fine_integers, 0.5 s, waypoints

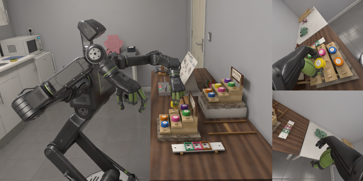R 401 -401 333, 0 1 -100, 100 -1 0, 57, tips 15 11 124, 24 82 125, 6 83 125, -10 40 66, -22 39 60. L 478 63 154, 0 0 -100, -37 93 0, 35, tips 15 -20 124, 24 -70 125, 6 -70 125, -10 -43 56, -22 -42 51. Base. Camera 670 -1087 671, -32 88 -35, 95 31 -7
40105,-40087,33336,-22354,-22025,-87,5654,1472,1097,12424,2402,8244,12549,610,8259,12522,-1029,4021,6593,-2173,3940,5955,47814,6271,15409,5978,-30801,56,3488,1521,-1987,12449,2391,-6960,12540,635,-6990,12526,-1005,-4315,5577,-2183,-4159,5120,0,0,0

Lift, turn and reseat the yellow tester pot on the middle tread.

40112,-40098,33363,-22360,-22034,-84,5665,1478,1106,12426,2396,8315,12534,604,8310,12518,-1034,4013,6582,-2094,3947,5903,47863,6393,15853,11535,-29165,5,2043,1626,-3477,12183,2278,-6123,12361,616,-6236,12310,-1019,-4346,5556,-2131,-4097,5191,-5,-1,-1
